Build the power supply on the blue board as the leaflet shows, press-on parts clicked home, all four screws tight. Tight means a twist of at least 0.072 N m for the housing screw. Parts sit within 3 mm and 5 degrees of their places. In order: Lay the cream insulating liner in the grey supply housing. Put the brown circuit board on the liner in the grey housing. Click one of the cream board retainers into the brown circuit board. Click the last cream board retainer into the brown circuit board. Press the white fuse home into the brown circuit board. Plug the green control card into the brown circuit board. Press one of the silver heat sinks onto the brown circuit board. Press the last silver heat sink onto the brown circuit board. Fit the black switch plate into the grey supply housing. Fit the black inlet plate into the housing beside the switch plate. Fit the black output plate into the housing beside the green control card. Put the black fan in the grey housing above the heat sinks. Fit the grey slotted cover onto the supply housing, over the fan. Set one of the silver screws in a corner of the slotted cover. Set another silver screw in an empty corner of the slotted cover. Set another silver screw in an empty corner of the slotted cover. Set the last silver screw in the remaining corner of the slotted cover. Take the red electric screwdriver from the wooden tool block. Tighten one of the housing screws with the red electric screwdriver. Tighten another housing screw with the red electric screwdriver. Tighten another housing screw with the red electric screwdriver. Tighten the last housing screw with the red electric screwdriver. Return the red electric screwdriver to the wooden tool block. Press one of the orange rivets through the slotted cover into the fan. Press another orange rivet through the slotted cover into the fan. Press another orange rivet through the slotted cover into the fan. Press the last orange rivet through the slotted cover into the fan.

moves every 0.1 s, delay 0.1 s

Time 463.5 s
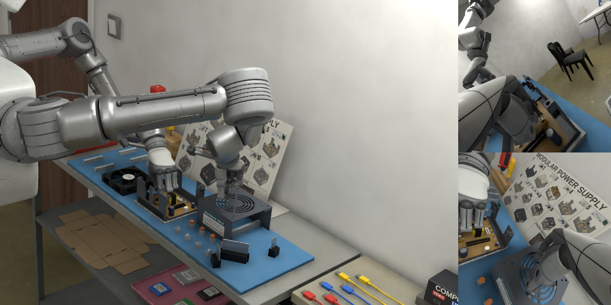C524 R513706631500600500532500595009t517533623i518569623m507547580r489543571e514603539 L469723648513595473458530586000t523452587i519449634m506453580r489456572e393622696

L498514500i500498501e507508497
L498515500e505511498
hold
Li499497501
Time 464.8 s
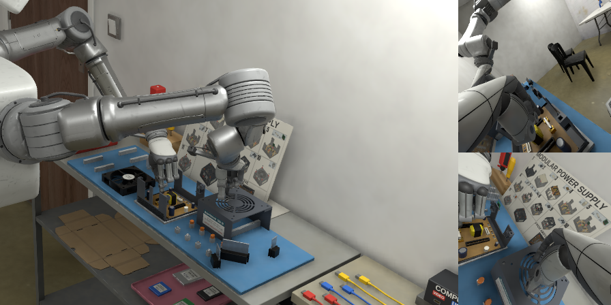C524 R514706631500600500532500595009t517533623i518569623m507547580r489543571e514603538 L469712648513596474458530586000t523452587i518447635m506453580r489456572e392615696

Li500501500
hold
hold
hold
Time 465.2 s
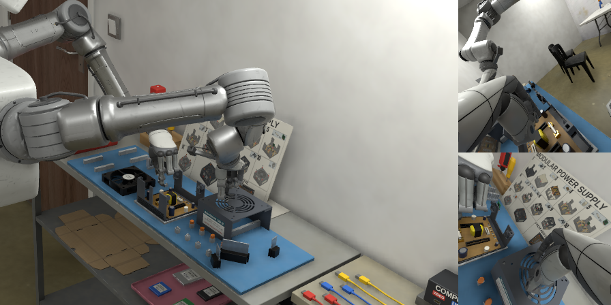C524 R514707631500600500532500595009t517533623i518569623m507547580r489543571e514603539 L469709648513596473458530586000t523452587i519448635m506453580r489456572e391610696

hold
hold
L499499498
hold
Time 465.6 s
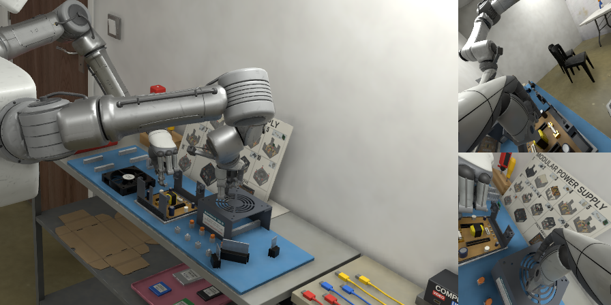C524 R514706631500600500532500595009t517533623i518569623m507547580r489543571e514603539 L469709648513596473458530586000t523452587i519448635m506453580r489456572e391610696

hold
hold
L503511496
L507523492
L509528490
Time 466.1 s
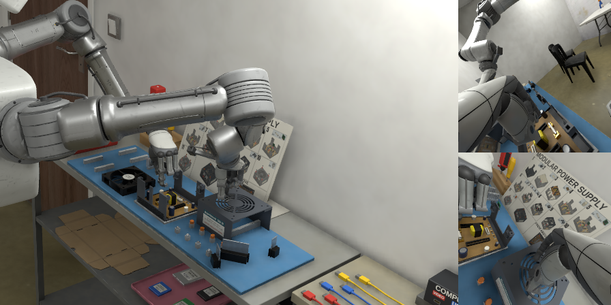C524 R514706631500600500532500595009t517533623i518569623m507547580r489543571e514603539 L469710647513596473458530586000t523452587i519448634m506453580r489456572e392611696

L508524491
L504518493
L501512496
L499508499
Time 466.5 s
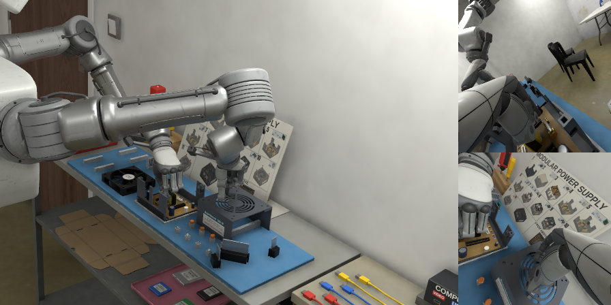C524 R514707631500600500532500595009t517533623i518569623m507547580r489543571e514603539 L473721644513596473458530586000t523452587i519448634m506453580r489456572e396621694

L498505501
L497502502
L496500503
L495500504
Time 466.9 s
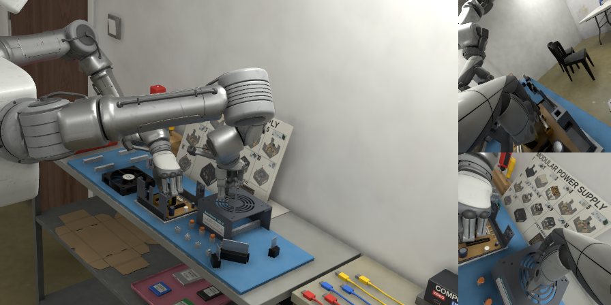C524 R514707631500600500532500595009t517533623i518569623m507547580r489543571e514603539 L473723644513595473458530586000t523452587i518448635m506453580r489456572e397623694

L495500504
L495500504
L495500504i501504499
hold
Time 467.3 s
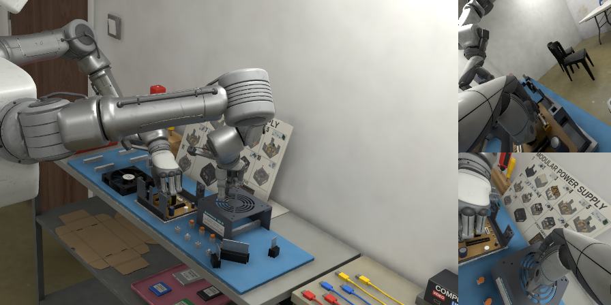C524 R514707631500600500532500595009t517533623i518569623m507547580r489543571e514603539 L472723645513595473458530586000t523452587i518443636m506453580r489456572e395623695

Li502509497
Li502511497
Li501512496
Li501512496
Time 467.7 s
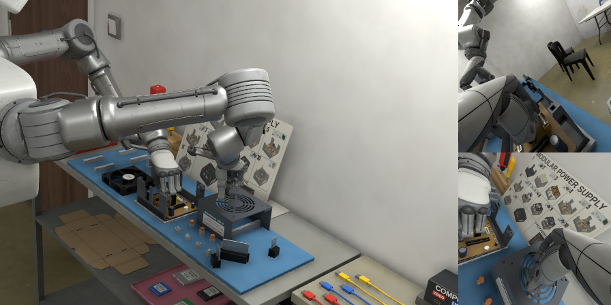C524 R514707631500600500532500595009t517533623i518569623m507547580r489543571e514603539 L471723646513595473458530586000t523452587i518442636m506453580r489456572e395623695

Li502512496
L497500501i502512496
Li502510497
L497499502i502512496
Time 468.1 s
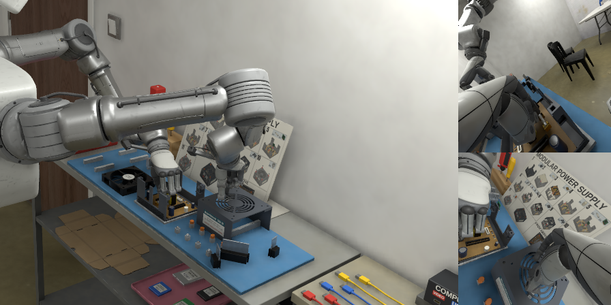C524 R514707631500600500532500595009t517533623i518569623m507547580r489543571e514603539 L471723646513595473458530586000t523452587i518444636m506453580r489456572e395623695

L497498502i502513495e505495497
L497497502e505495497
L497496502e503496498
Li500501500e500500500
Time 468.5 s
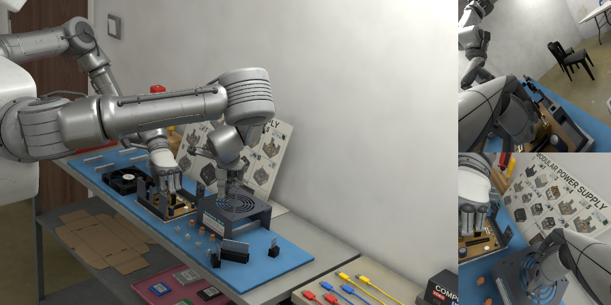C524 R514707631500600500532500595009t517533623i518569623m507547580r489543571e514603539 L471722646513595473458530586000t523452587i520456632m506453580r489456572e396621695

Li499494503
Li499493503
hold
L499499499
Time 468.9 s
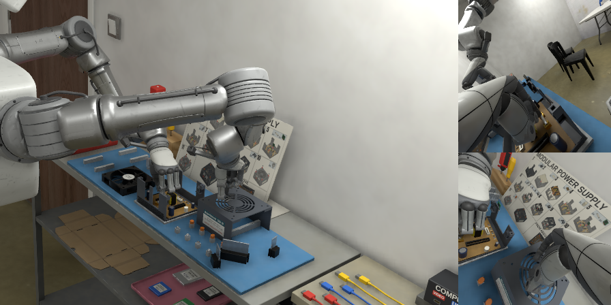C524 R514707631500600500532500595009t517533623i518569623m507547580r489543571e514603539 L471722647513596473458530586000t523452587i519450634m506453580r489456572e395621695

hold
hold
L498501499501500500500
L497503499
L497504499
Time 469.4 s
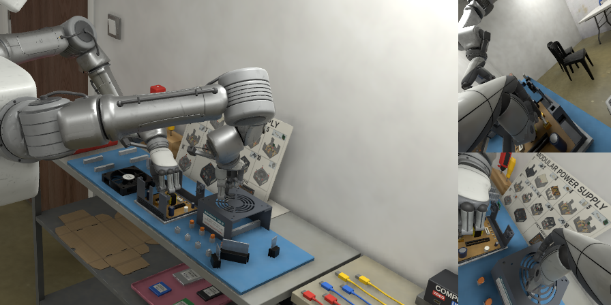C524 R514707631500600500532500595009t517533623i518569623m507547580r489543571e514603539 L470722647513596474458529586000t523452587i519449634m506453580r489456572e395621695

L497505500
L498507500
L498507500
L498510501
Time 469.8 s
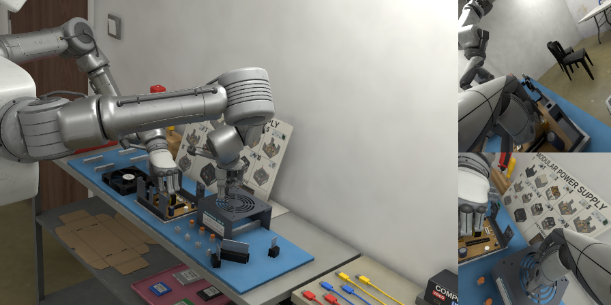C524 R514706631500600500532500595009t517533623i518569623m507547580r489543571e515603539 L470723647513596474458529586000t523452587i519448635m506453580r489456572e395622695

L498511501500500501500
hold
L498511500i500501500
hold
hold
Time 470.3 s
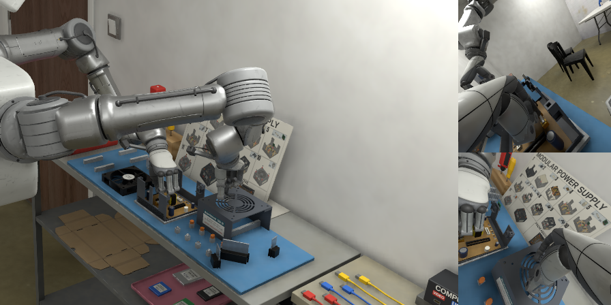C524 R513707631500600500532500595009t517533623i518569623m507547580r489543571e515603539 L470724647513595473458530586000t523452587i519448635m506453580r489456572e395623695

L498503500
L498495500
L499484500i500501500
L499472500
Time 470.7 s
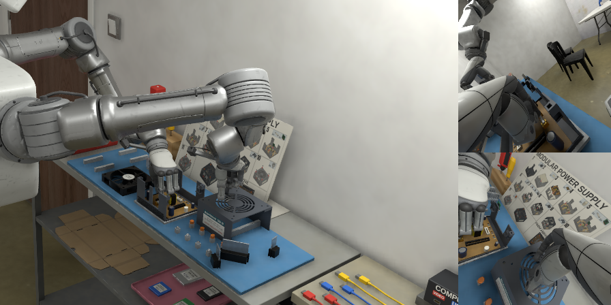C524 R514707631500600500532500595009t517533623i518569623m507547580r489543571e514603539 L470723647512596474458529586000t523452587i519449634m506453580r489456572e395622695

L498465499
L498465499
L499477499
L499491500
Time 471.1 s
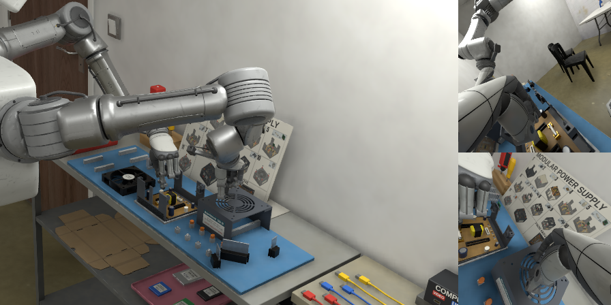C524 R514706631500600500532500595009t517533623i518569623m507547580r489543571e514603539 L470709647513596474458529586000t523452587i519448634m506453580r489456572e392611696

hold
hold
hold
hold
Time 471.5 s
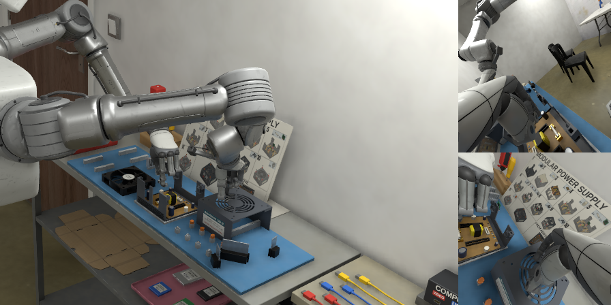C524 R514707631500600500532500595009t517533623i518569623m507547580r489543571e514603539 L470708647513596474458529586000t523452587i519448634m506453580r489456572e392610695

L497515502
L495529504
L495532504500500499500
L496524503
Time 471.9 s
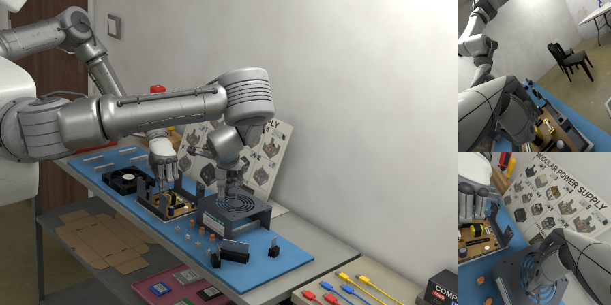C524 R514707631500600500532500595009t517533623i518569623m507547580r489543571e514603539 L469716648512596474458529586000t523452587i519448634m506453580r489456572e393615696

L497513501
L498504499
hold
hold
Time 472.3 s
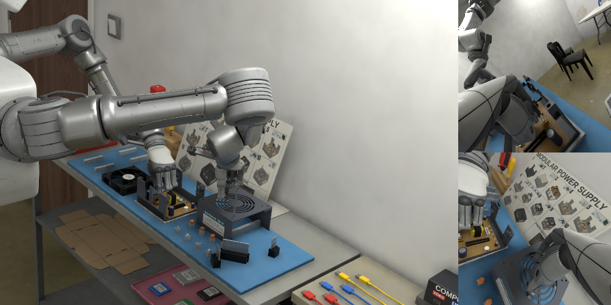C524 R514707631500600500532500595009t517533623i518569623m507547580r489543571e515603539 L468721649513596474458529586000t523452587i519448634m506453580r489456572e392621696

hold
hold
L500499500
L500499500
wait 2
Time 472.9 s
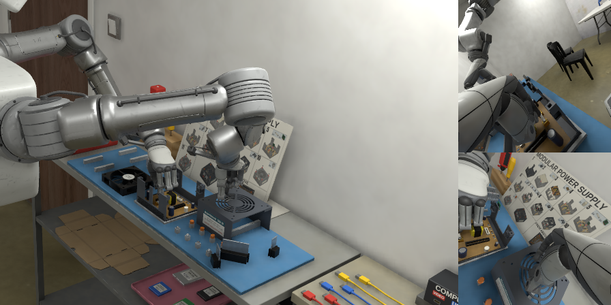C524 R514707631500600500532500595009t517533623i518569623m507547580r489543571e515603539 L469721649513596474458529586000t523452587i519448634m506453580r489456572e393621696

L498501500
L498503500
L498505500
L498505499e507503496
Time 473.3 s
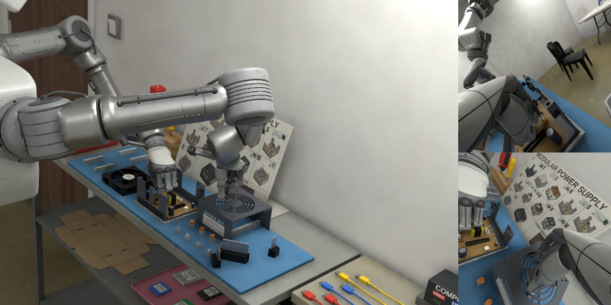C524 R514707631500600500532500595009t517533623i518569623m507547580r489543571e514603539 L469722649513596474458529586000t523452587i519448634m506453580r489456572e393621696

L498505499e507503496
L499505499e504506498
L499507500500499501500
L498509500
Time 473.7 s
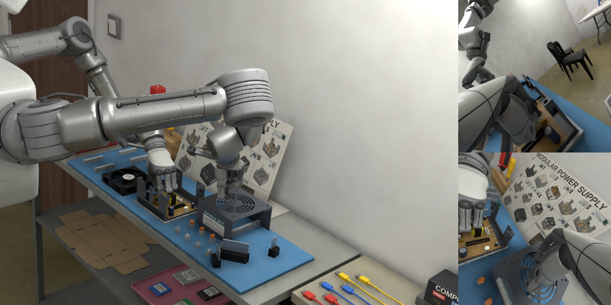C524 R514706631500600500532500595009t517533623i518569623m507547580r489543571e514603538 L469723649513596474458530586000t523452587i519449634m506453580r489456572e394622696

L498511500
L498513500i500499500
hold
hold
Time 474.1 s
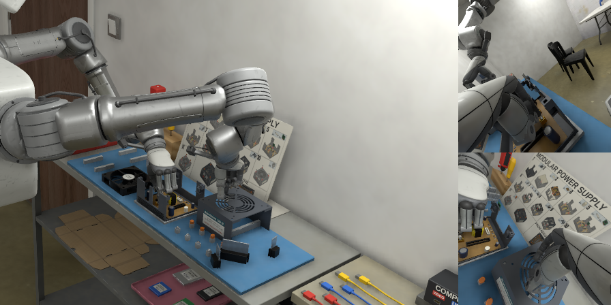C524 R513706631500600500532500595009t517533623i518569623m507547580r489543571e514603539 L469723649513595473457530585000t523452587i519449634m506453580r489456572e394622696

L499505500
L498497500
L499486499i500501500
L499474499
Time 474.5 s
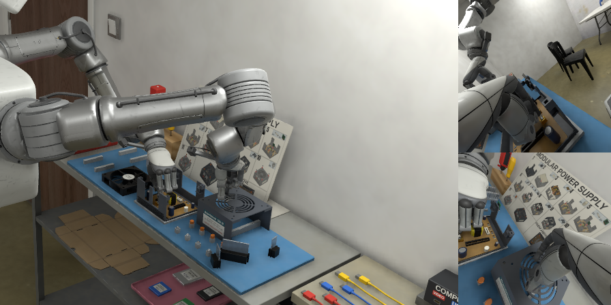C524 R514707631500600500532500595009t517533623i518569623m507547580r489543571e514603539 L468723649513596473457529585000t523452587i519448634m506453580r489456572e393622696

L498465499
L497464498i500500501
L498476499
hold
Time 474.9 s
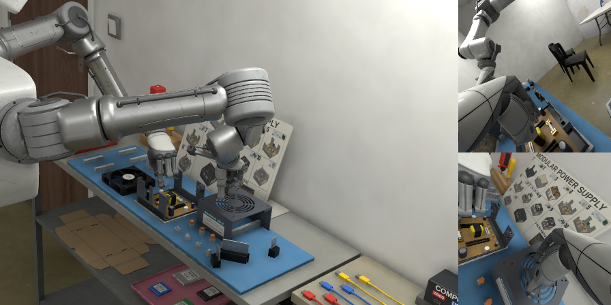C524 R514706631500600500532500595009t517533623i518569623m507547580r489543571e514603538 L468709648513596474457529586000t523452587i519449634m506453580r489456572e391612696

hold
hold
hold
Lt499500508i499490503m500500504
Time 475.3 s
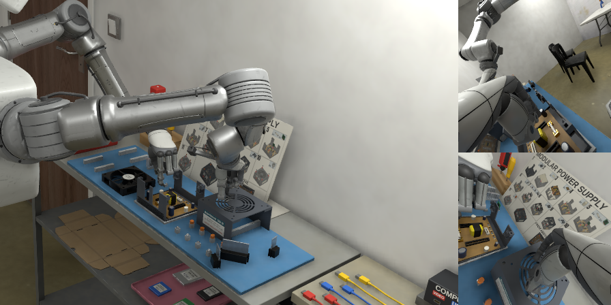C524 R514707631500600500532500595009t517533623i518569623m507547580r489543571e514603539 L468709649513596474457529586000t523452587i519449634m506453580r489456572e391610696

Lt496507530i498471505m499498522
Lt491531545i503452503m499476544
Lt488555537i506452499m500442548
Lt490550517i505470497m501440531
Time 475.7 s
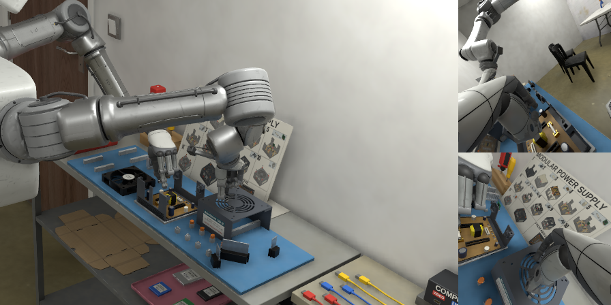C524 R514707631500600500532500595009t517533623i518569623m507547580r489543571e514603539 L468709649513596474457529586024t516468626i519414639m505442616r489456572e391610696

Lt495527502i505481496m501463511
Lt499510498m501483500
hold
L499497500t500499500i501499500m500500499
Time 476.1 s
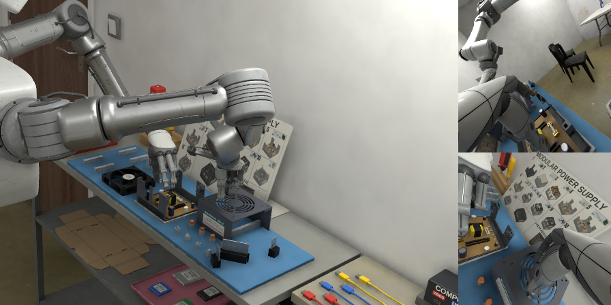C524 R514707631500600500532500595009t517533623i518569623m507547580r489543571e514603539 L468709649513596474457529586103t509508634i525389635m507390636r489456572e391610696

L499489500t501494500i500505500m500507499
L499482501500499500500t501491501i500508501m500511500
L499482504500495500500t502490500i500509500m500511500
L500489507500491501500t502490500i500510500m500511500
